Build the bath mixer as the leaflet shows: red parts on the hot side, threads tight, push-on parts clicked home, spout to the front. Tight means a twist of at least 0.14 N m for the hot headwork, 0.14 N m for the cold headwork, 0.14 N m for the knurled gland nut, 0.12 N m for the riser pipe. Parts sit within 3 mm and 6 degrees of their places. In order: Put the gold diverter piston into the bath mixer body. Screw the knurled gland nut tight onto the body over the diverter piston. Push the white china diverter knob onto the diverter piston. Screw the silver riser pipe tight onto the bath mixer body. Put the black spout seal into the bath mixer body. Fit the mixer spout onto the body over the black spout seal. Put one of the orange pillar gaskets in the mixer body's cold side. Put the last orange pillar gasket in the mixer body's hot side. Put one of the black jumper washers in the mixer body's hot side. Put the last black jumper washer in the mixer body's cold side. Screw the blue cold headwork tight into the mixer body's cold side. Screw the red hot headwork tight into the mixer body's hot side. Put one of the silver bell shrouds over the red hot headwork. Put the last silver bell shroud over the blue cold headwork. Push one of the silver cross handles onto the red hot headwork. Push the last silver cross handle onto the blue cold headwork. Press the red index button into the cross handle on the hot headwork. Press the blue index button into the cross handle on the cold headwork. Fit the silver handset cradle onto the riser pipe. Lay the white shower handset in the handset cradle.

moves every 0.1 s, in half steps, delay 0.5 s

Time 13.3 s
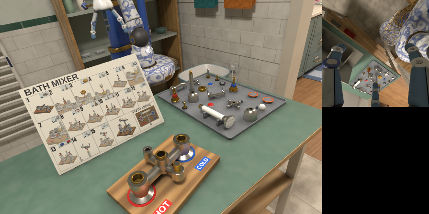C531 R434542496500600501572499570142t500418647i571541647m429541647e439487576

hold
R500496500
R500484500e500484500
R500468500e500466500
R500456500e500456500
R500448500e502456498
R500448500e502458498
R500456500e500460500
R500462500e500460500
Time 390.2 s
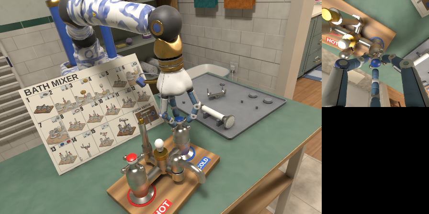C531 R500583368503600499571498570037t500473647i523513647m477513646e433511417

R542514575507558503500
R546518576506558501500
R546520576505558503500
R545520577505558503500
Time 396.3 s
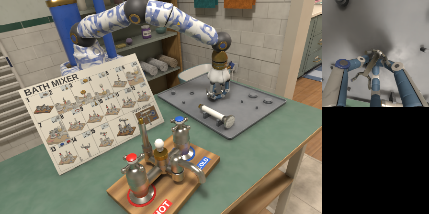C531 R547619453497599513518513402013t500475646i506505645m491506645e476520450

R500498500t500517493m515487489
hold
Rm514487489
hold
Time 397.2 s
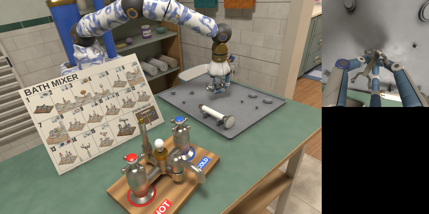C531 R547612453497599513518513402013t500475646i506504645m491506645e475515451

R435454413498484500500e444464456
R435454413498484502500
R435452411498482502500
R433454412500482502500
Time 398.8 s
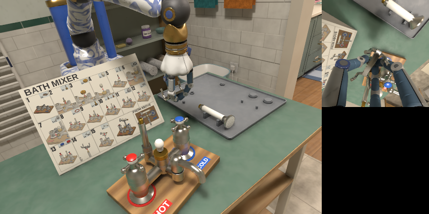C531 R499579391494599508556510418013t500474647i506504645m491505646e437495428

R466510456498492500500
R485522479498496500500
R494512493
hold
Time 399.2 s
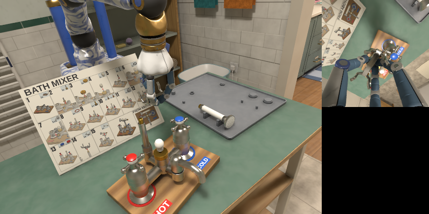C531 R485569372492599508566511426013t500474647i506503645m491504645e432498423

hold
R500498500i490489492
R500500498500500502500
R502506498
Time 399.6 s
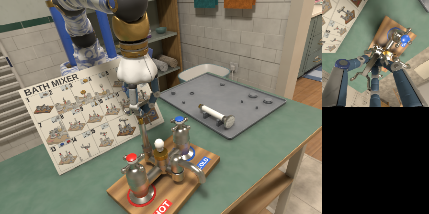C531 R476569361492599506572510431013t500474647i506503645m491504645e431503420

R502512498502498502500
R500512498
R500512500i491488492
R500512500
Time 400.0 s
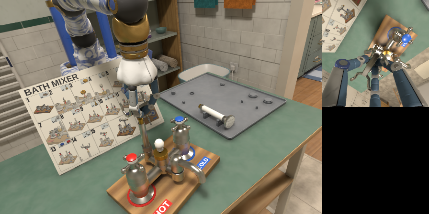C531 R476569361491599506572511431013t500474647i506503645m491504645e431503420

R500508500
R500504500
hold
hold
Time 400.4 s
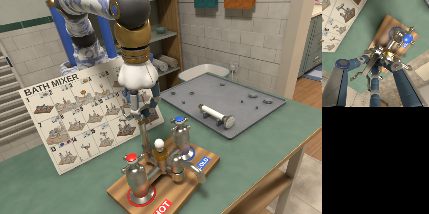C531 R476572360490599507572512432013t500474647i506503645m491504645e432505419

hold
R500504500
R500510500
R500510500t499519491i492488492m511486490
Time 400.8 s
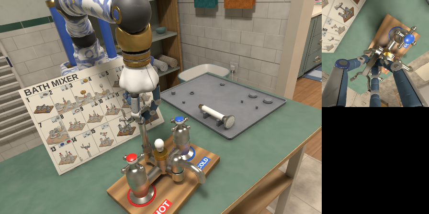C531 R476573360490599507572512432013t500474647i506503645m491504645e432506419

R500506500
R500506500
R500508502
R500510502
R498510500
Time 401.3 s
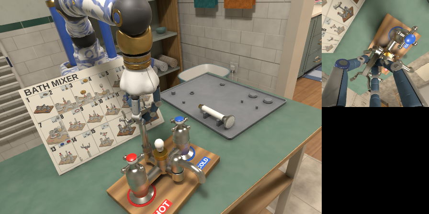C531 R476575360490599507572512432013t500474647i506503645m491504645e432506419

R500510500
R500510500e495508495
Ri493489493m510487491
hold
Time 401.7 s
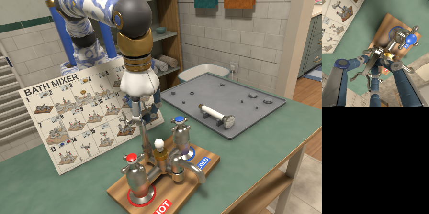C531 R476576360490599507572512432013t500473646i506502645m491504645e432506419

hold
R498502500
R498496500
R500494500
R500492500
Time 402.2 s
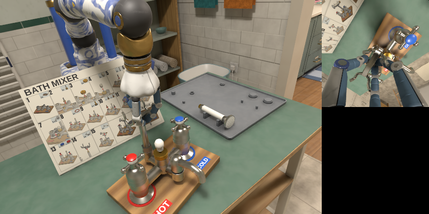C531 R476576360490599507572512432013t500473646i506502645m491504645e431507418

hold
hold
Rt499515494i494493496m509491494
Rt500505498i498497498m503496498
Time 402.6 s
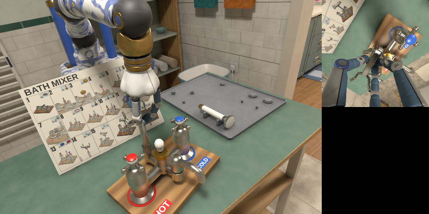C531 R476576360490599507572512432013t500473646i507502645m491504645e431507418

Rt500499500i501500500m499500500
Rt500499500i501500500m499500500
Rt500499500i502501500m498501500
Rt500498499m498501499
Rt500495500i507504500m493504500
Rt500489500i517510501m483510501
Ri519512501m483511501
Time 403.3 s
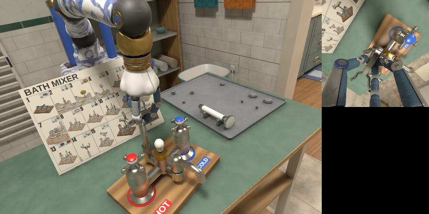C531 R476575360490599507572512432016t500472647i508503646m491504646e431507419

Rt500495500
Rt500501500
Rt500503500
Rt500504500
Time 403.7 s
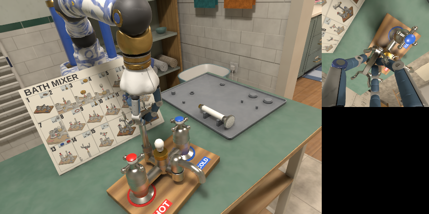C531 R476575360490599507572512432021t500469646i510504645m488506645e431507419

Rt500504500i501501500
R500498500
R502488500
R504474497
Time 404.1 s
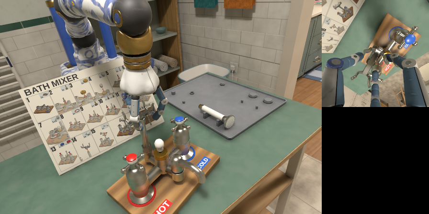C531 R476575360490599507572512432053t500461646i528516647m472516646e431507419

R505456495498500498500
R507446494493500497500
R505450495493500497500
R505462495
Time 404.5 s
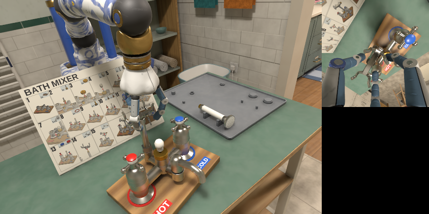C531 R476575360490599507572512432052t500465646i529517647m471517646e431507419

R504480497498500498500
hold
R498498500500500500500
hold
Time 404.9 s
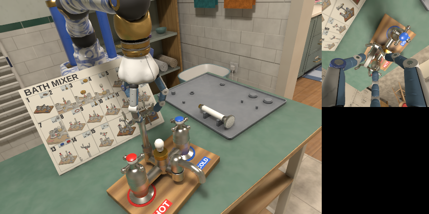C531 R478566359491600505572510432052t500466646i529517647m471517646e433505420

hold
R505486505500492500500
R513474512502484500500
R520482516502476498500
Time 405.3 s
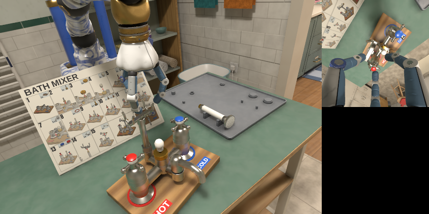C531 R478561358493600502572507431052t500466646i529517647m471517646e433503421

R525500521502466498500
R530512528504454497500
R538520533504446497500
R542526536504442497500
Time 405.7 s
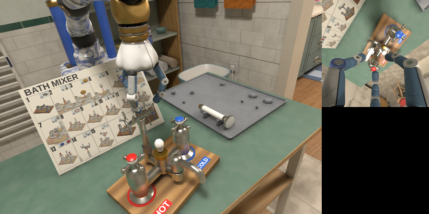C531 R479560359492600503574508433052t500466646i529517647m471517646e434503421

R542528536504442497500
R542530536504442497500e502506500
R543532538502440498500t500497500i503502500m497502500e504506497
R542532536502440498500t500491500i508504500m492505500
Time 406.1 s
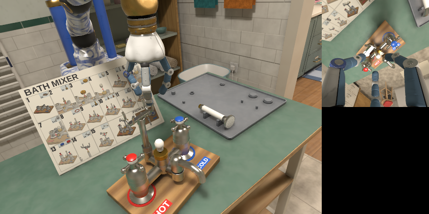C531 R484559363493600503589507454052t500466646i529517647m471517646e435502423

R543532538503440495500t500486500i512507500m488507500
R542532536503442495500t500483500i515509500m485509500
R542532536502440498500t500482500i516509500m484509500
R542532536502440498500t500486500i513508500m487508500
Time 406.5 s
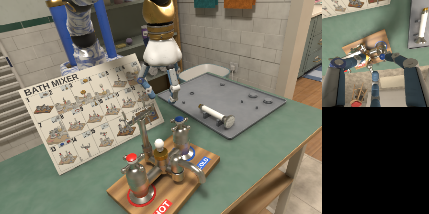C531 R493565371494600502600506497052t500466646i529517647m471517646e436501423

R543532538502440498500
R540532537502442498500m496502500
R542532536502442498500
R542534536502440498500e520526500
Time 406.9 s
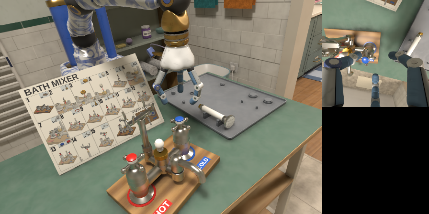C531 R503572379496600502591503541077t500453647i540523647m460523646e439503423

R542532536501440496500e518526500
R542532536501440496500e521524504
R543532538500442498500e526526507
R543532538500442498500
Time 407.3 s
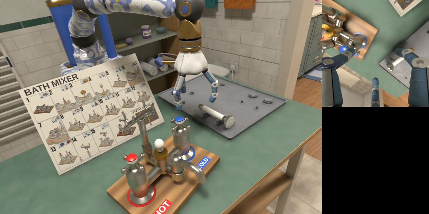C531 R512580387496600501564501577105t500439647i552530647m448530646e443507424

R540534537500440498500
R540534537500442498500
R542534536499442496500
R537532531499450496500
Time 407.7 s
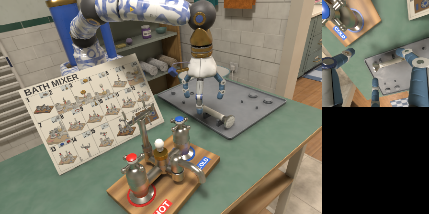C531 R521587395498600501523499597106t500439647i553531647m448530646e448513424

R527530523500460498500
R520530518500470500500
R515530515500478498500
R508518507498488498500
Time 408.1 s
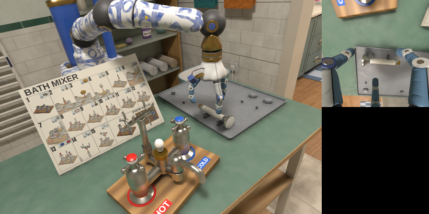C531 R530594403498600501478499598106t500439647i553531647m448530646e455519427

hold
R500500500
hold
R500502500
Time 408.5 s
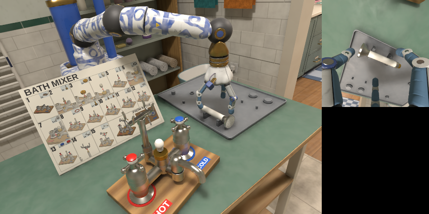C531 R537601408499600501449499586106t500439647i553531647m448530646e461524430

R500512502502500500500
R502526502502500502500
R502540502
R500544502
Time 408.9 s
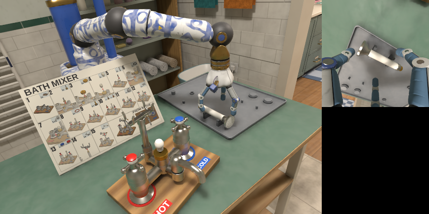C531 R538604409500600500444500583106t500439647i553531647m448530646e461525430

R500538500
R500524498
R500512500
hold
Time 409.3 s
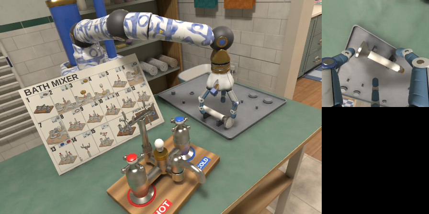C531 R539608409499600501444499583106t500439647i553531647m448530646e462527430

R500500500
Rt500506500i498499500m503498500
Rt500508500i496498500m505497500
hold
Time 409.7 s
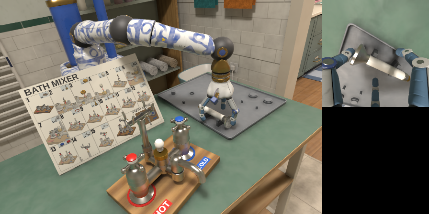C531 R539615409499600501444499583106t500439647i553531647m448530646e464532431

Rt500498500i496497500m505497500
Ri496497500m505497500
Ri496497500m505497500
Ri496498500m505497500
Ri496498500m505498500
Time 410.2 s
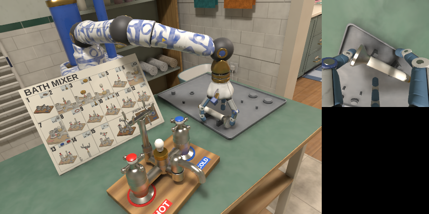C531 R539615409499600501444499583098t500444647i550530647m451528646e464532431

Ri496498500m504498500
Ri496497500m504498500
Ri496497500m504497500
Ri496497500m504497500
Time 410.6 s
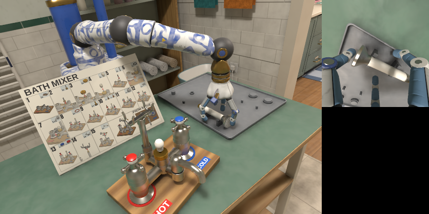C531 R539615409499600501444499583092t500441647i546526647m457525646e464532431

Ri496498500m504497500
Ri495498500m504498500
Ri495498500m504498500
Ri495497500m504498500
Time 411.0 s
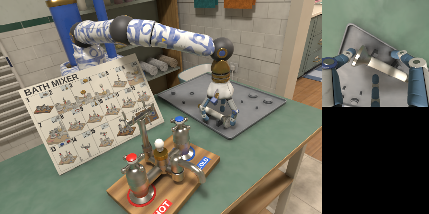C531 R539615409499600501444499583086t500441647i542524647m461523646e464532431

Ri495497500m504498500
Ri495497500m504498500
Ri495497500m504498500
Ri495497500m504498500
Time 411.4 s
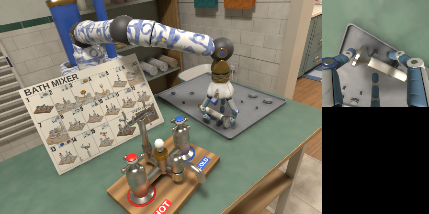C531 R539615409499600501444499583079t500441647i537522647m465520647e464532431

Ri495497500m504498500
Ri495497500m504498500
Ri495497500m504497500
Ri495497500m504497500
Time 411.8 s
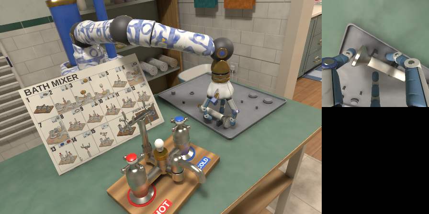C531 R539615409499600501444499583072t500441647i532518647m469518647e464532431

Ri495497500m504497500
Ri495497500m504498500
Ri495497500m504498500
Ri495497500m504498500
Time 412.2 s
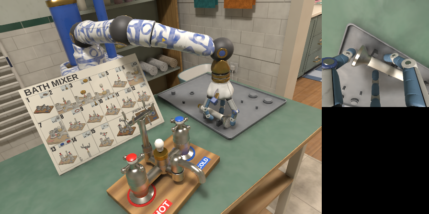C531 R539615409499600501444499583064t500441647i526515647m474515646e464532431

Ri499499499m504498500
Rm504498500
Ri500500499m504498500
Rm504498500
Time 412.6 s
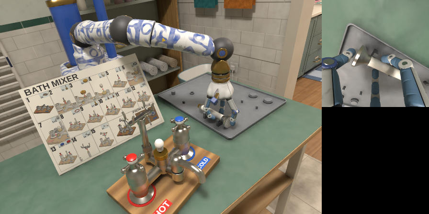C531 R539615409499600501444499583056t500441647i520512647m478512646e464532431

Rt500503500m501500500
Rt500508500i494497497m505497497
Rt500514499i486493494m512493493
Rt500518498i480489489m519489488
Rt500517498i480489489m520489488
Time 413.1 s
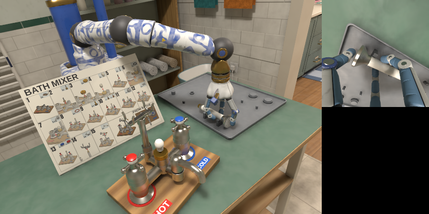C531 R539615409499600501444499583052t500441647i520511647m483510647e464532431

hold
Rm519490489
Ri480490489
hold
hold
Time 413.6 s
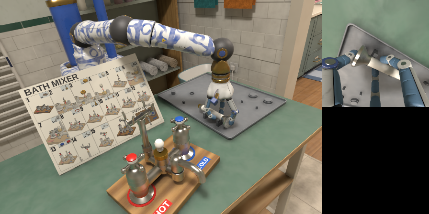C531 R539615409499600501444499583045t500448646i518510646m485508646e464532431

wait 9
Rm519491489
hold
hold
hold
hold
hold
hold
hold
hold
R498496500
R498480500i479491489m519492490
R500462500
R500456500e493484497
R500460500
R500476500
hold
hold
